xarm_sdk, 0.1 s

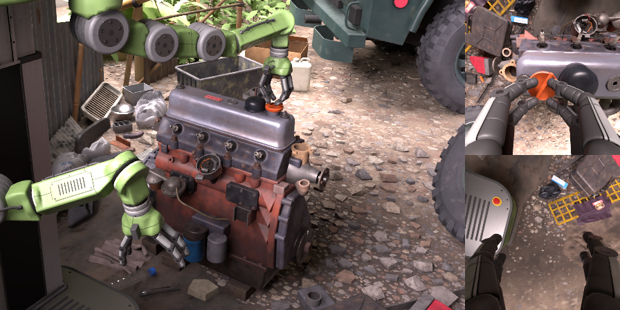R 365 41 3, 11 23 -97, 93 32 18, 126, tips 18 -74 147, 18 74 147, -18 74 147, -18 -74 147. L 273 801 149, 1 0 -100, -100 0 -1, 13, tips 18 14 147, 18 -15 146, -18 -15 147, -18 14 147. Camera 1099 -882 872, -45 77 -45, 85 52 5
right.set_servo_cartesian([365.3, 40.9, 2.5, 169.4, -10.4, 110.8])
right.set_gripper_position(850)
right.move_thumb(18.4, -73.8, 146.7)
right.move_index(18.4, 73.6, 146.7)
right.move_middle(-18.4, 73.6, 146.7)
right.move_ring(-18.4, -73.6, 146.7)
left.set_servo_cartesian([273.2, 800.6, 148.7, -179.5, 0.2, -89.7])
left.set_gripper_position(88)
left.move_thumb(18.2, 14.5, 146.6)
left.move_index(18.4, -14.6, 146.5)
left.move_middle(-18.4, -14.5, 146.9)
left.move_ring(-18.4, 14.4, 146.5)

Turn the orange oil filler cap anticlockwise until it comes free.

right.set_servo_cartesian([365.3, 40.7, 2.4, 169.5, -10.4, 110.7])
left.set_servo_cartesian([272.8, 800.4, 148.4, -179.7, 0.3, -118.5])
left.set_gripper_position(89)
left.move_index(18.4, -14.3, 147.0)
left.move_middle(-18.4, -14.0, 147.0)
left.move_ring(-18.4, 14.8, 146.3)
